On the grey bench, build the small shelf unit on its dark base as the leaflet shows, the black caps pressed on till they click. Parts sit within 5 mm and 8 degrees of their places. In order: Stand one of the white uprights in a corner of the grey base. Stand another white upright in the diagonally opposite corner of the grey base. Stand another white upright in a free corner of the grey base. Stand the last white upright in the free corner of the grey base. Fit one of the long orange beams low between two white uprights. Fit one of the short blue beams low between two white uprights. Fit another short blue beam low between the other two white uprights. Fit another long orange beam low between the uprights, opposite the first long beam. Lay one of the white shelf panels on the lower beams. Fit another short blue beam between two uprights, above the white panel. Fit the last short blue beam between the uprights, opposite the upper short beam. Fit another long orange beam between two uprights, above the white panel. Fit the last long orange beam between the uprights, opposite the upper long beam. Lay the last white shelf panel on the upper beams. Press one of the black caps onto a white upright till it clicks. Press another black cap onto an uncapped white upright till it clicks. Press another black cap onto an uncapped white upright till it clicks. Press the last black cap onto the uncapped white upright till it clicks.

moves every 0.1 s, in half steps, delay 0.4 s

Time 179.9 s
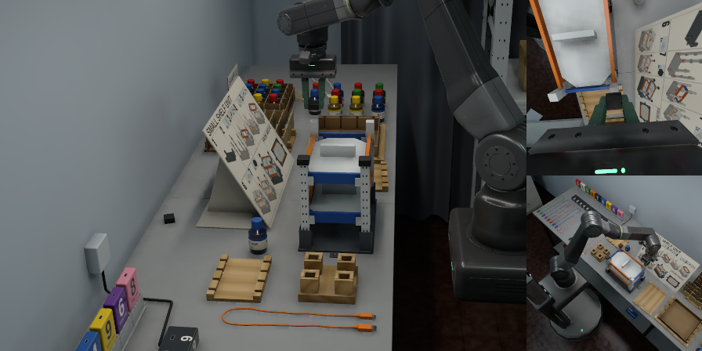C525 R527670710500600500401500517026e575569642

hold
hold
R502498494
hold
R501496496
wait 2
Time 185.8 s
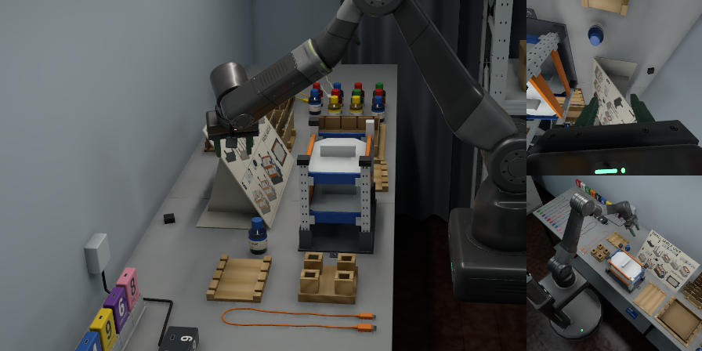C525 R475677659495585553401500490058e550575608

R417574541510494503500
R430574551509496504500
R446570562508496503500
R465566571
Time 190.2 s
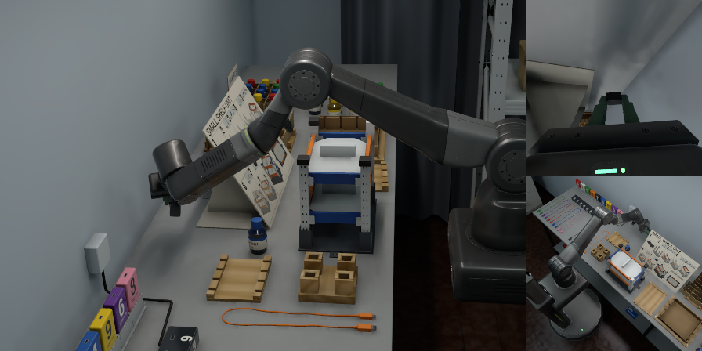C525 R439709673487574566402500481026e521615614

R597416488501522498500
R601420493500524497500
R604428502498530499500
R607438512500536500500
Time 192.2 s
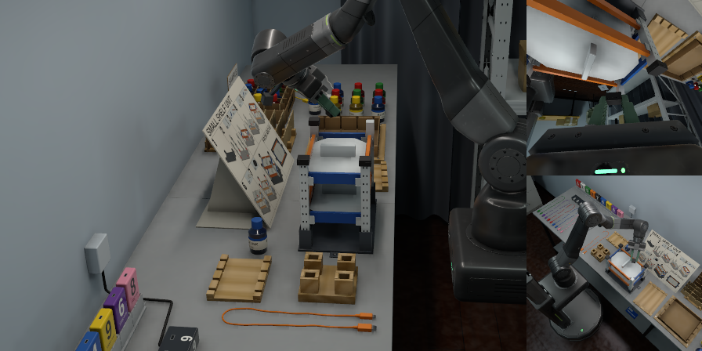C525 R540664691563575522468500595026e563571630

R534522517500522500500
R517528507500510500500
R506520499
R502506497
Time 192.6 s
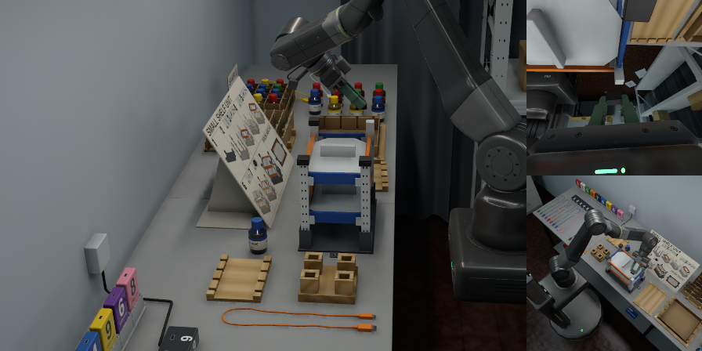C525 R557665701567575496505500600026e568573643

hold
hold
hold
hold
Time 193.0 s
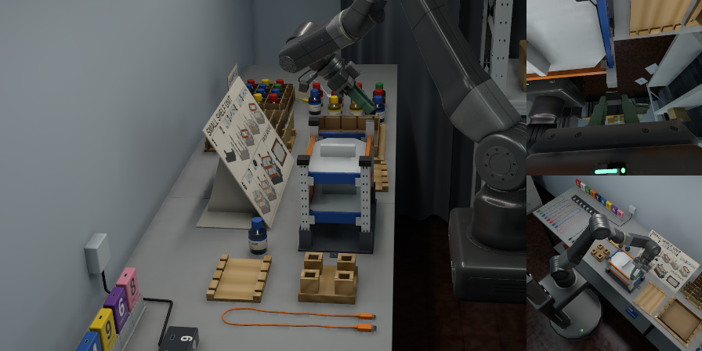C525 R562670704566574489517500599026e568576648

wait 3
R501510496
R501522496
R500524497502498501500
R501520498
R502516497
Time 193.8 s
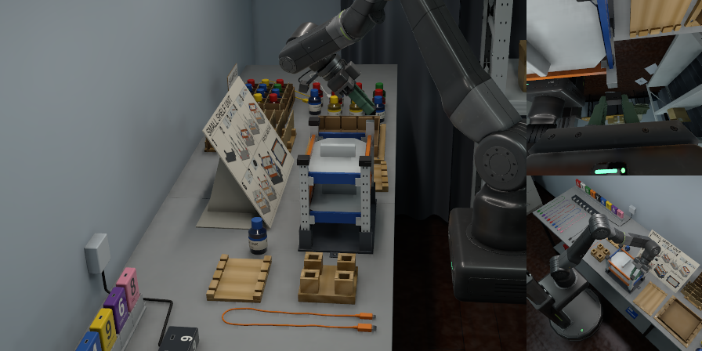C525 R562670704566574489516500599026e568576648

R502512497
R502506497
hold
hold
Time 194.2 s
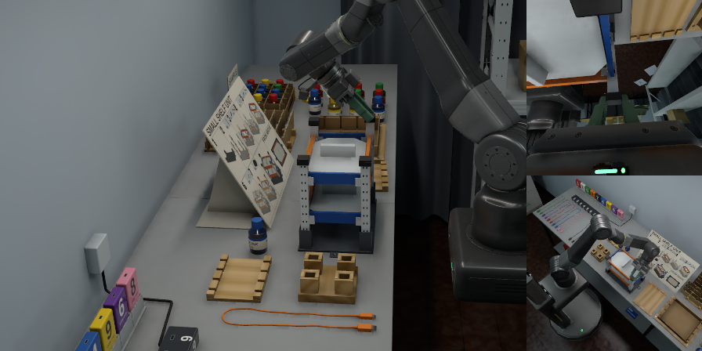C525 R561675704566575490516499599026e566577649

R501498498
R501500498
R504508498
R505514496
R507520497
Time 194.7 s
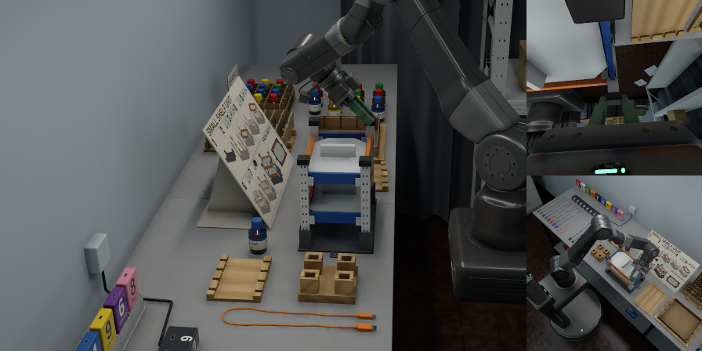C525 R562677704566575490516499599026e566578650

R508526496499500502500
R508528496
R507524497
R504514498
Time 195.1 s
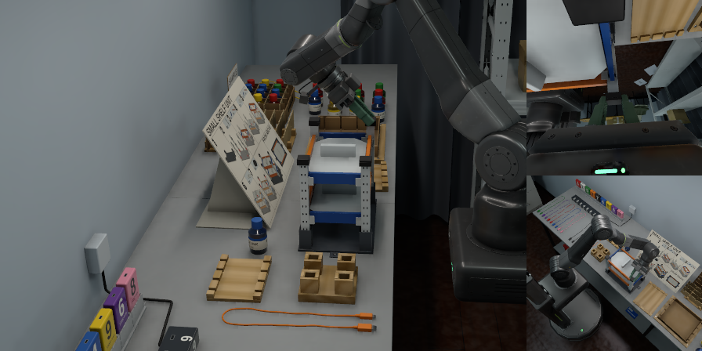C525 R562677704566574490516499599026e565578650

R501502498
R501500498
hold
hold
R502500497500500500516
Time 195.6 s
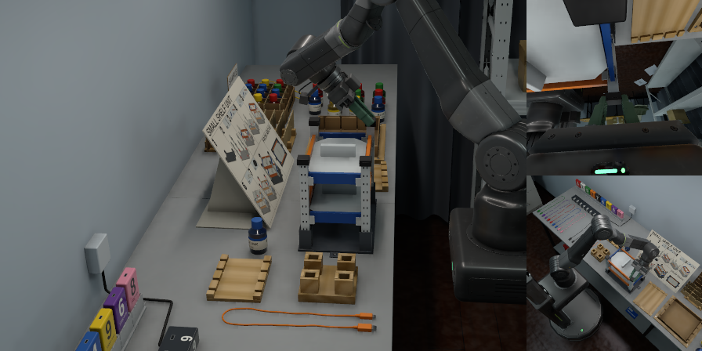C525 R562677704566574490515500599026e565579650

hold
hold
hold
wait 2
R501490498
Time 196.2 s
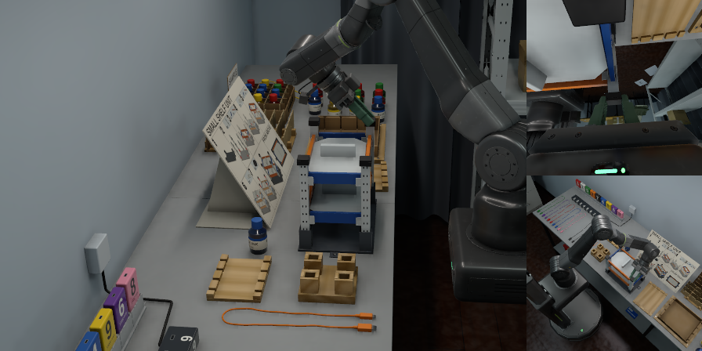C525 R562677704566574489516500599026e565578650

R501476498
R503452495
R507426490
R512410484
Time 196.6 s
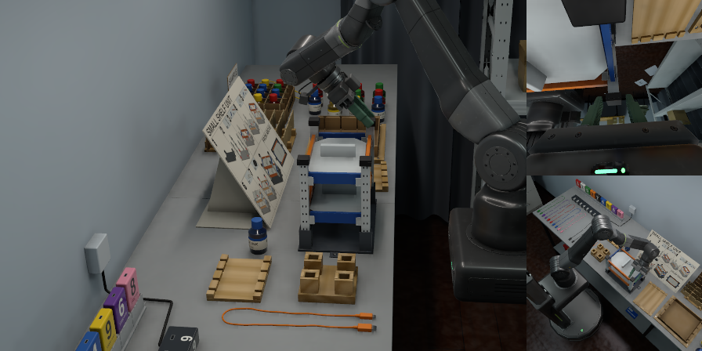C525 R562678704566574489516500599042e565579650

R516406477
R517420476
R514446480
R508470489
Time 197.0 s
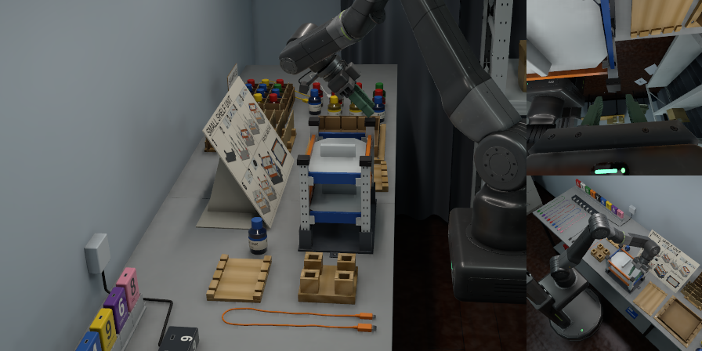C525 R562668703566574489515500599042e569574647

hold
hold
hold
hold
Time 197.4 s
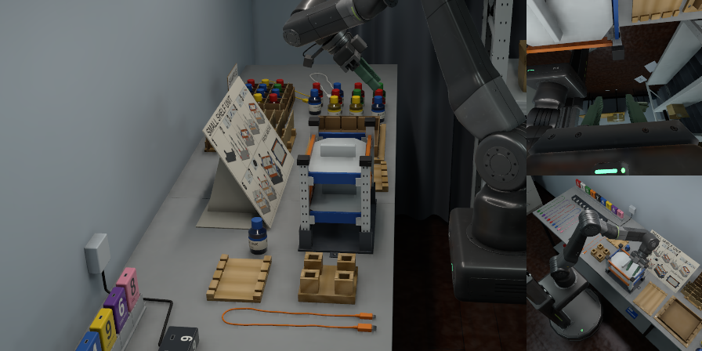C525 R565652699566575490515500599042e576567639

hold
hold
hold
hold
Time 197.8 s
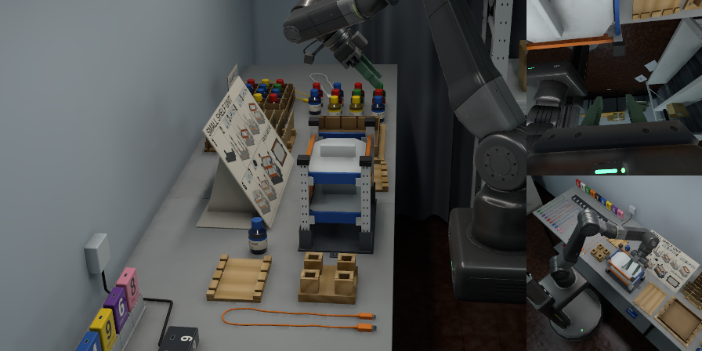C525 R565650699566574489516500599042e577566639

hold
hold
hold
hold
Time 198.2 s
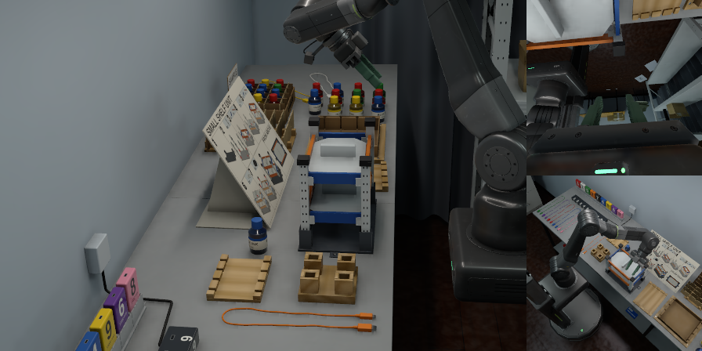C525 R565650699566574489516500599042e576566639

hold
hold
hold
hold
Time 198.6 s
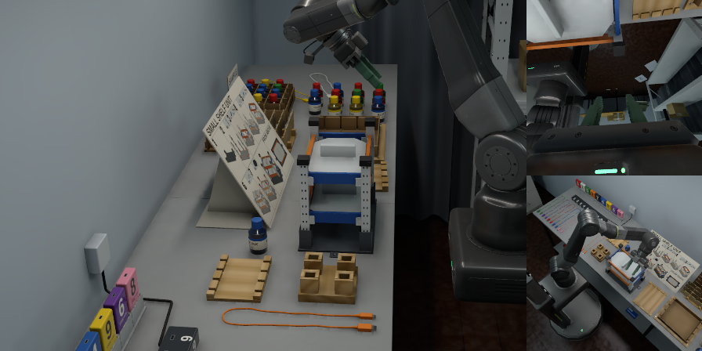C525 R565650699566574489516500599042e576566639

done
